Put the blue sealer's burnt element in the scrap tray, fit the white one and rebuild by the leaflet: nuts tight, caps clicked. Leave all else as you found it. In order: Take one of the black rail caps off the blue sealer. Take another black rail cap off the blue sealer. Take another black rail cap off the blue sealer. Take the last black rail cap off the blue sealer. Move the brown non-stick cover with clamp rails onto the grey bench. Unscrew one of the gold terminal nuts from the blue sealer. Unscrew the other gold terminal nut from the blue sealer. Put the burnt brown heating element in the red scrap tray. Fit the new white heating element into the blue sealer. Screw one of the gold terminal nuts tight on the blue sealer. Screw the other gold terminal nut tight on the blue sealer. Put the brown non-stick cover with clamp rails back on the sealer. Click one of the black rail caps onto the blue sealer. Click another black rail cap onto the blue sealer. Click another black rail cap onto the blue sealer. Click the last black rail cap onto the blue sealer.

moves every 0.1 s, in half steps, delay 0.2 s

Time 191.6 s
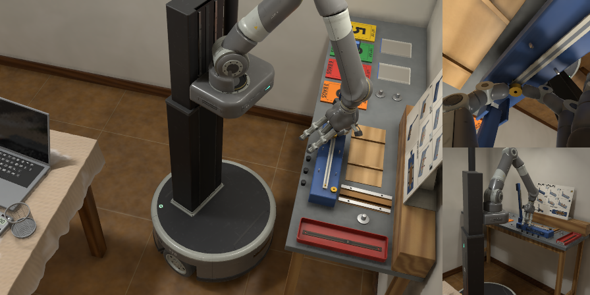C547 R613854597492598516409499458019t500477658i530622659m500519661r470622660e574707624

R499500502500552500500t500509496i500493506m500489493r500493506
R499500502500592500500i500493506m500488493r500492506
R499500502498608499500t500508497i500492506m500487494r500490508
R499498502498612499500i500492506m500488494r500494504
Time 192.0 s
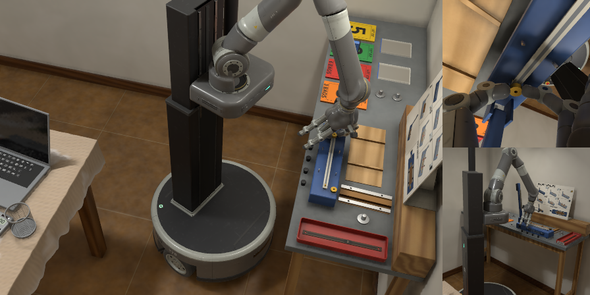C547 R614854597497598517401499484016t500479657i530620661m500518659r470618663e573707625

R499498502500614500500t500508497i500492506
R499500502500606500500t500506498i500495503m500491496
R500500500498564499500t500502499i500501499m500497499r500501499
R500498500498512499500t500499500i500505496m500501500r500499501
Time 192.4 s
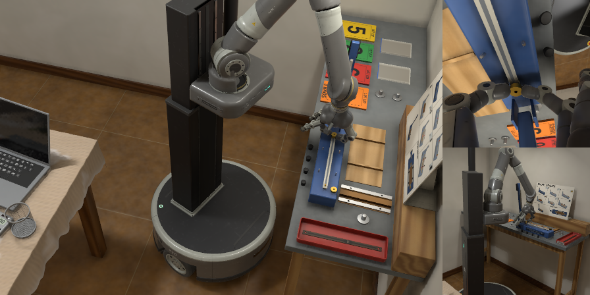C547 R614854597511598514423499564015t500479657i530611668m500518659r470609669e571706631

R500500500500452500500t500498500m500502500
R500500500500406500500r500499501
R501500498500388500500r500502499
R500498500500386500500t500499499
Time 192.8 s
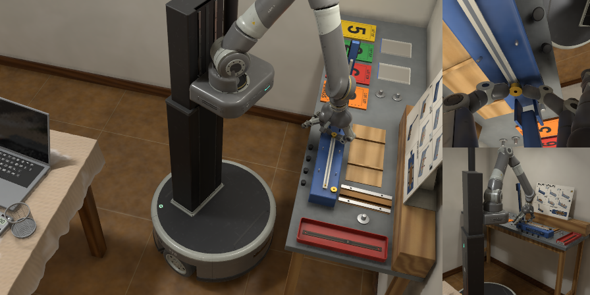C547 R614854597510599514419500558019t500477658i530614665m500520660r470609670e570705632

R500500500502388501500
R498500499502396501500t500501500i500510492m500496500r500514488
R499500497500436500500t500500501m500495500
hold
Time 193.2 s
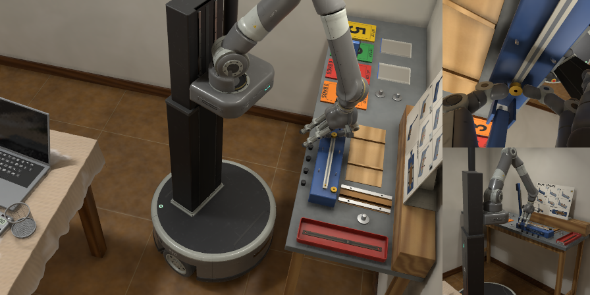C547 R613854597496598517403500476020t500476657i530615665m500520660r470611668e573706625

Rt500503499i500501499m500497498r500507494
Rt500507497i500496503m500492495r500501499
Rt500509496i500493506m500488493r500496503
Ri500492506r500493505
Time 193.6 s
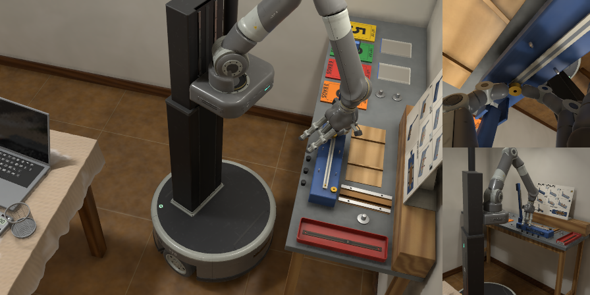C547 R613854597493599516409500458018t500476658i530623658m500518660r470620661e573707624

R500500500500508500500t500509496i500492506m500488494r500494504
R500500500500548500500i500492506m500488494r500497502
R500498500500592500500i500492505
R499498502500610500500i500492505r500502499
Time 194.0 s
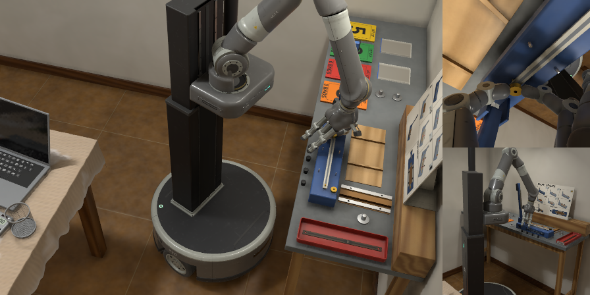C547 R613854597494599516406500466015t500479657i530614666m500517659r470607671e573707624

R499500502500614500500i500492505
R501500503500614500500i500492505
R502498501498604499500t500505498i500495503m500490496
R500498500498562499500t500502499i500501499m500497499r500499501
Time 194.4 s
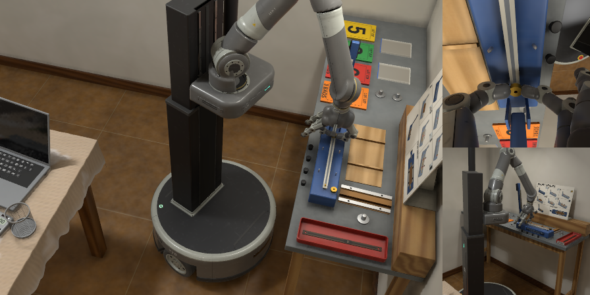C547 R614854597508598515412499547015t500479657i530604672m500517659r470607671e571706629

R500500500500512500500t500499500i500505497m500501500
R500500500500452500500t500498500m500502500
R500500500500406500500t500498500m500502500
R501500498500388500500
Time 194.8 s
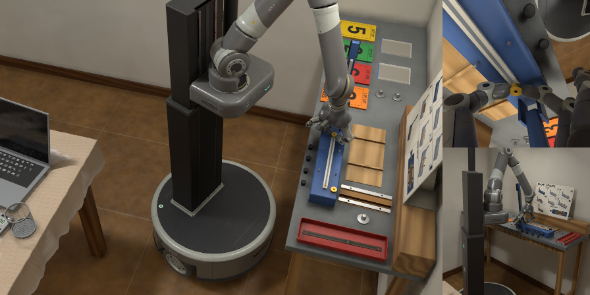C547 R614854597512599512431500573017t500478658i530604672m500519660r470606672e570705634

R499500497500386500500m500500499
R498500499502386501500
R500500500501396503500t500505500i500519486m500496500r500519486
R500500500500438500500t500501501r500520484
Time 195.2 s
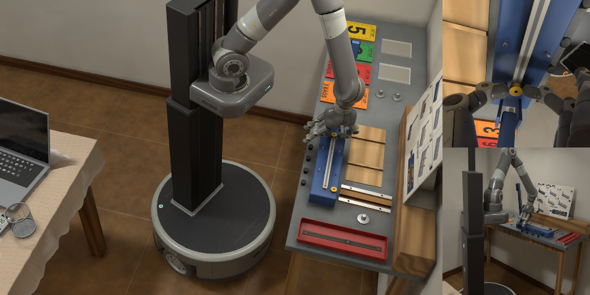C547 R614854597500599517400500496020t500476657i530606671m500520659r470605672e572706627

Rt500501500m500500501r500516487
Rt500503498i500502498m500495497r500504496
R500500500500512500500t500507496i500496503m500491494r500493505
R500500500500550500500i500493506m500490494
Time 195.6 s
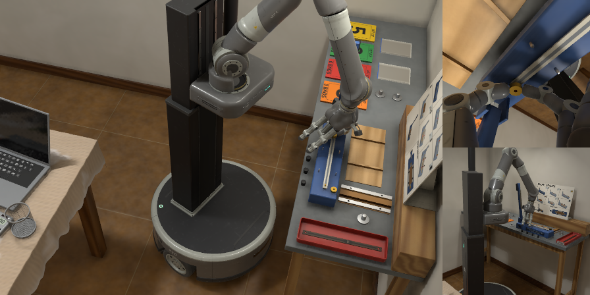C547 R613854597493599516409500459019t500477658i530624658m500519660r470623658e573707624

R500500500500592500500t500505498i500492506m500493497r500492506
R499498502500610500500t500506498i500492506m500491497r500492505
R499498502500612500500t500507497i500492506m500490496r500492505
R500500500500612500500i500492505m500488495r500492505
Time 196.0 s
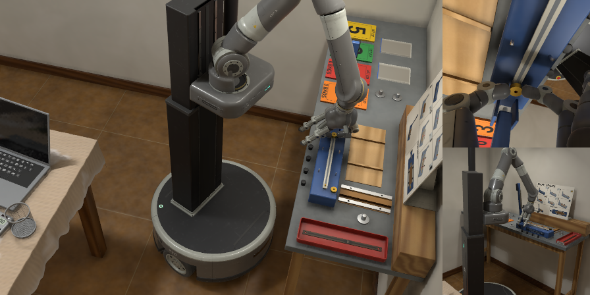C547 R614854597501598517400500506016t500478657i530615665m500518659r470614665e573706626

R500500500500604500500t500506497i500495503m500491495r500495503e491498547
R500498500498564499500t500502499i500501499m500497499r500501499
R500498500498512499500t500499500i500506496m500501500r500505497
R498500499500452500500t500498500m500502500
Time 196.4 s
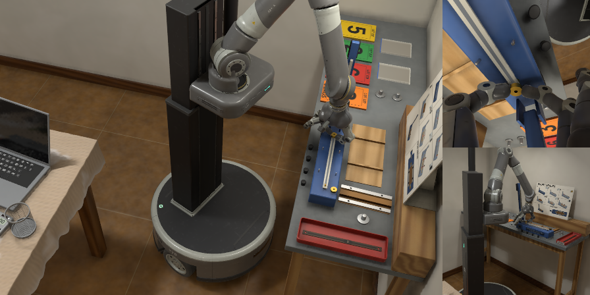C547 R614854597513598512434500575016t500479657i530607670m500518659r470606670e571706633

R500500500499406502500t500498500m500502500
R501500498500388500500
R500500500502386501500
R498500499502386501500
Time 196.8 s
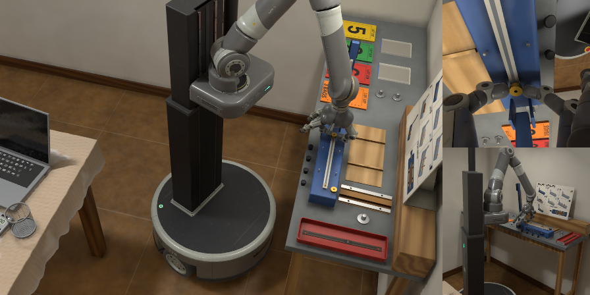C547 R614854597507599515408500539020t500477658i530613666m500520660r470611667e571706631

R501500498500396500500t500505500i500512490m500496500r500514490
R500500500500438500500t500506500
Rt500502500m500499500
Rt500502498i500502499m500496497r500501499
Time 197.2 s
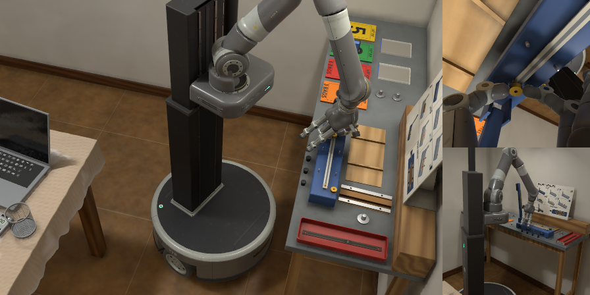C547 R614854597493599516408500461018t500478658i530619662m500520660r470619662e573707625

Rt500505497i500495504m500491495r500496504
Rt500508495i500493506m500487493r500492507
Rt500508496i500492506m500488494r500492507
R500498500500508500500t500509496i500492506r500490507
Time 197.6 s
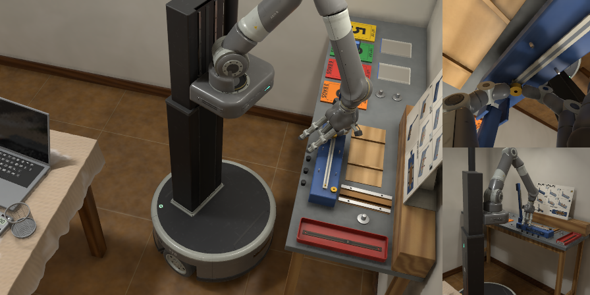C547 R613854597493598516409500459016t500478658i530621660m500518659r470622659e574707625

R500498500500548500500i500492506m500489495r500492506
R500498500500592500500i500492505r500493505
R497498501500610500500i500492505r500493504
R499500502498612499500i500492505r500498501
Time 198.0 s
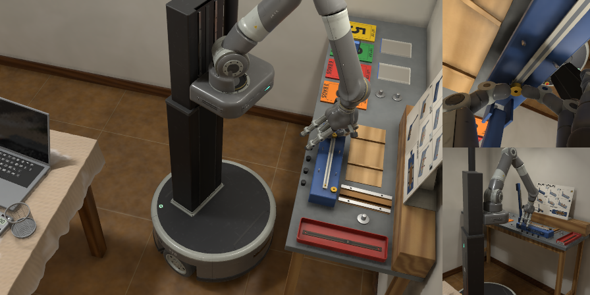C547 R614854597497598517401499484015t500480657i530612667m500518659r470611668e573707626

R499500502498614499500i500492505r500498501
R499498502500606500500t500506497i500495503m500491496r500498501
R500500500500562500500t500502499i500501499m500497499r500498501
R500500500498510499500t500499500i500505497m500501500r500500501
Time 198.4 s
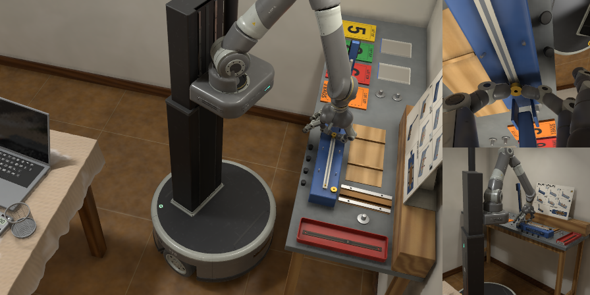C547 R614854597511599513424500565015t500480657i530602673m500518659r470606671e571706632

R498498499498452499500t500498500m500502500
R498500499500406500500t500498500m500502500
R500500500502388501500
R500500500502386501500
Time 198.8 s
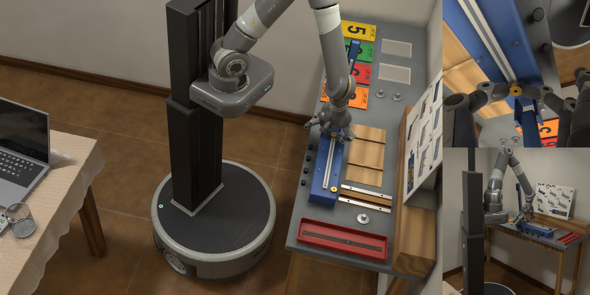C547 R614854597510599514419500558019t500477658i530606671m500520659r470606672e570705633

R500500500500388500500
R501500498500396500500t500501500i500519486m500497501r500519485
R500500500500436500500m500496501
Rm500499500
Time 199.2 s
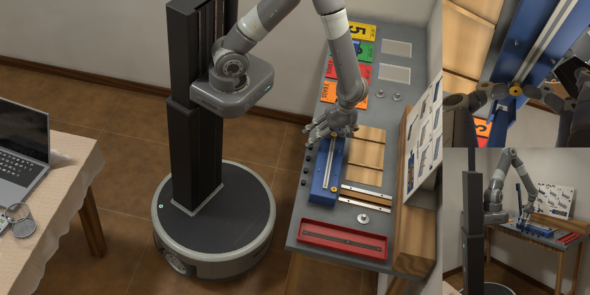C547 R613854597496599516403500476021t500476658i530607670m500521659r470606671e573707626

R500500500500502500500t500504499i500503498m500497498r500504497
R500500500500512500500t500507497i500494505m500492495r500494505
R500500500500550500500t500509496m500488493
R499500502500592500500i500490508r500492506
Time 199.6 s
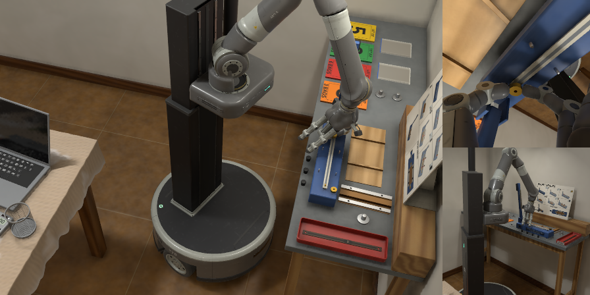C547 R613854597493599515408500460018t500477658i530624657m500519660r470624658e573707625

R497498501500610500500t500508496i500494504m500488494r500492506
R499498502500612500500i500496503r500492506
R499498502498612499500i500498501r500492505
R499498502498604499500t500506497m500491496r500495503
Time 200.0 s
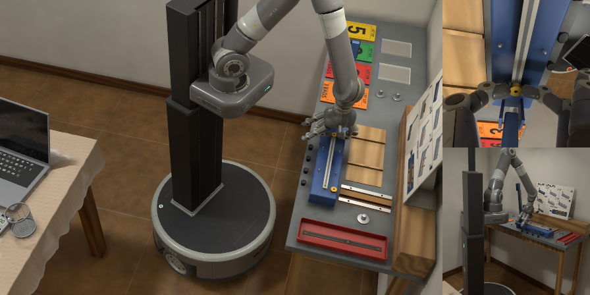C547 R614854597504599517404499527015t500479657i530609670m500518659r470613666e572706628

R500498500500564500500t500502499m500497499r500502499
R500498500500512500500t500499500m500501500r500506496
R500498500500452500500t500498500m500502500
R500500500500406500500
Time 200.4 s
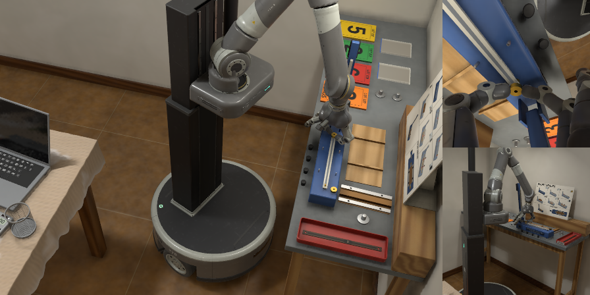C547 R614854597513599511436499577016t500479657i530608670m500519660r470610669e570706635

R500500500500388500500
R499500497500386500500
R498500499500386500500
R500500500502396501500t500505500i500515488m500497500r500512491
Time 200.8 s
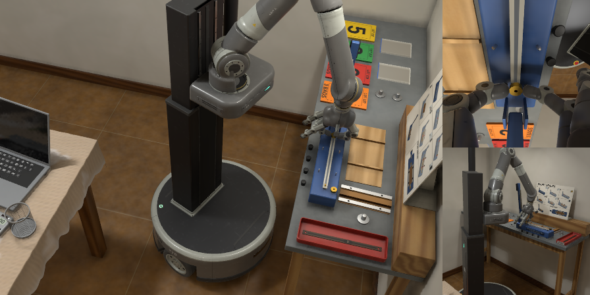C547 R614854597503599516402500518020t500477658i530608670m500520660r470613666e572706629

R500500500502438501500t500501500i500516487m500496500
Rt500501500m500500501
Rt500503499i500503497m500496498r500501499
Rt500507497i500496504m500491495r500496503
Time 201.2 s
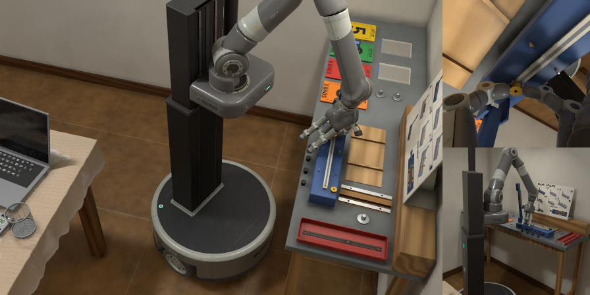C547 R613854597492598515409499458018t500477658i530621660m500519660r470623658e573707625

Rt500509495i500493505m500488493r500492506
Rt500509496i500492506r500491507
R498498499500508500500i500492506m500488494r500495504
R498498499500548500500i500492505m500489495r500498501
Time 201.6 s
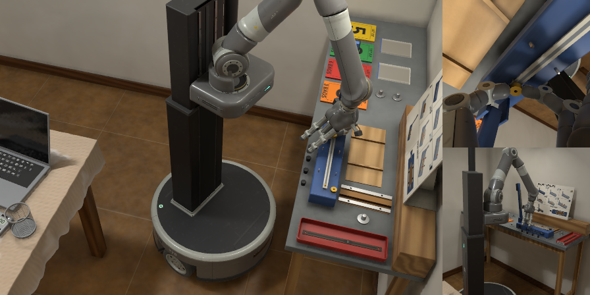C547 R613854597492598516409499459016t500479657i530618662m500518659r470613666e573707625

R500498500500592500500i500492505r500499500
R499498502498612499500i500492505r500499501
R499500502498614499500i500493504r500495503
R500500500498612499500i500493504r500494504
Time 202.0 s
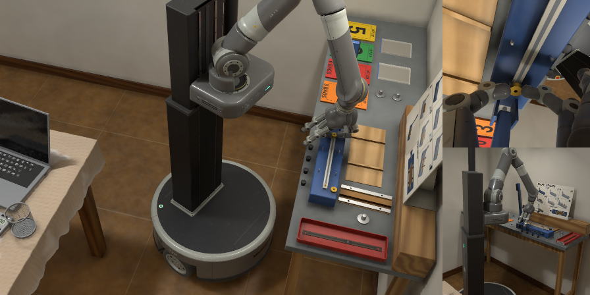C547 R614854597500598517400499505015t500479658i530608669m500518659r470608670e573707626

R500498500500604500500t500506497m500492496r500498501
R500498500500564500500t500502499i500501499m500497499r500503498
R500500500498512499500t500499500i500504498m500501500r500505497
R500500500500452500500t500498500m500502500
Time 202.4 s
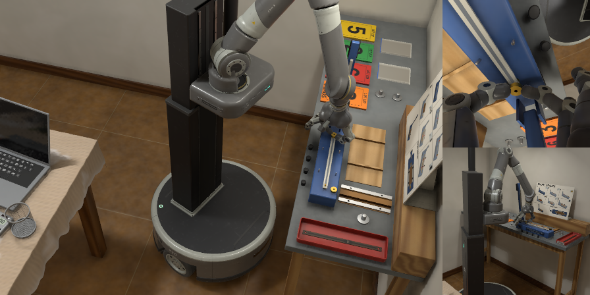C547 R614854597512599512434499575015t500479658i530601673m500518659r470605672e570706633

R500500500500406500500t500498500r500501499
R501500498500388500500
R498498499500386500500
R498500499502386501500
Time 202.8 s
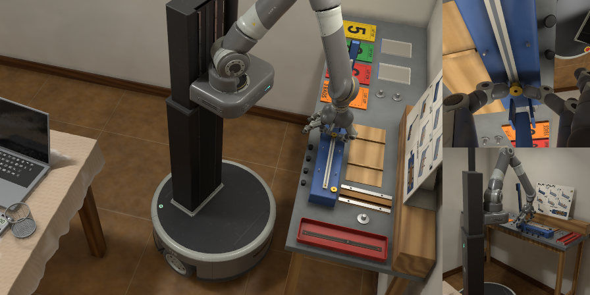C547 R614854597507599515408500540020t500477658i530605671m500520659r470608670e571706630

R500500500502396501500t500501500i500519486m500497501r500517487
R500500500502438501500m500496501
Ri500515489m500500501r500512490
R500500500t500505498i500503498m500496497r500502498
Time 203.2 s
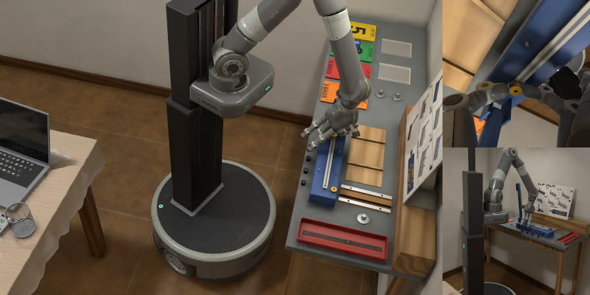C547 R614854597493598516408500461019t500477658i530615664m500520660r470617663e573707625

R500500500500512500500t500508497i500495504m500491495r500496504
R500500500498550499500t500509495i500493506m500488493r500493506
R500500500498590499500t500508496i500492506r500492506
R497500501500610500500t500508496i500492506m500488494r500492506
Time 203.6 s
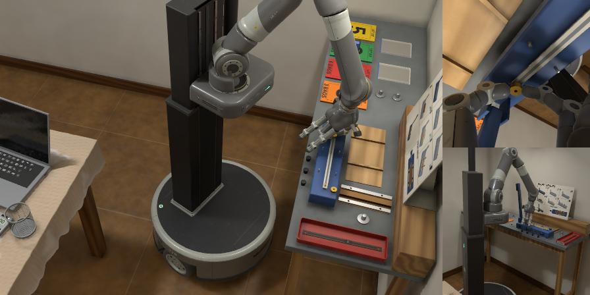C547 R614854597494598516406499466016t500478658i530620660m500518659r470621660e573707624

R499498502500614500500t500508497i500492506r500492506
R500498500498614499500i500492505r500492505
R500498500498604499500t500506497i500495503m500491496r500495503
R499498502500562500500t500502499i500501499m500497499r500502499
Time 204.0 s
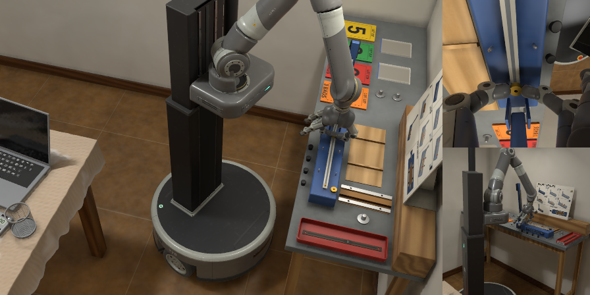C547 R614854597507599515412499547015t500479657i530611667m500518659r470611668e571706629

R500500500500512500500t500499500i500506496m500501500r500506496
R500500500500452500500t500498500m500502500
R500500500500406500500i500503498
R499500497500388500500
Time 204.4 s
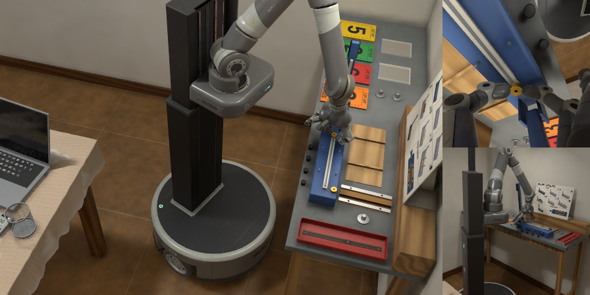C547 R614854597512599512431500573018t500478658i530611667m500519660r470612667e570705634

R499500497500386500500
R500500500502386501500m500500499
R500500500502396501500t500501500i500512491m500497500r500511491
R500500500500438500500m500496501
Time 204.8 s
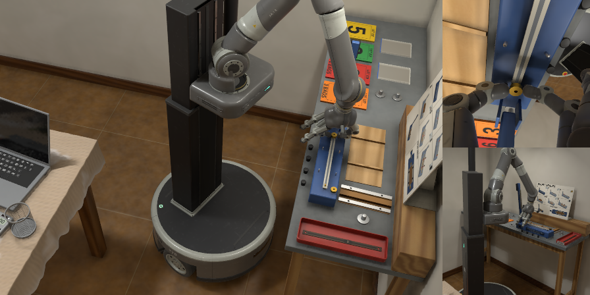C547 R614854597499599517400500496020t500477658i530613666m500520659r470614666e572706627

Rm500501501
Rt500504499i500501499m500497498r500501499
Rt500507497i500495504m500492495r500494505
Rt500509496i500492507m500488493r500492506
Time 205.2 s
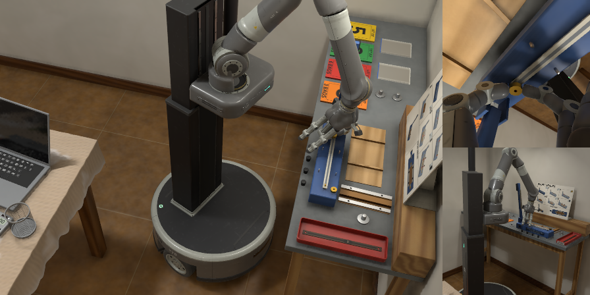C547 R613854597493599515409500458019t500477658i530624657m500520660r470624658e573707624

Ri500492506r500492506
R498498499500508500500i500492506m500488494r500492506
R498498499500548500500i500492506r500492505
R498498499500592500500i500492505r500492505
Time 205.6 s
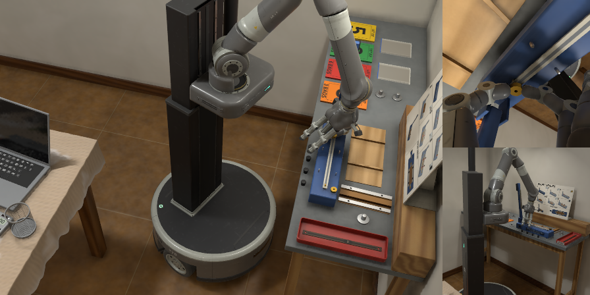C547 R613854597493599515409499460016t500479657i530615665m500518659r470615664e573707624

R499498502500610500500t500508497i500492505r500492505
R499498502500614500500i500494504m500489495r500492504
R500498500498614499500t500508496i500493504r500492504
R500500500498604499500t500506497i500496502m500491496r500496503
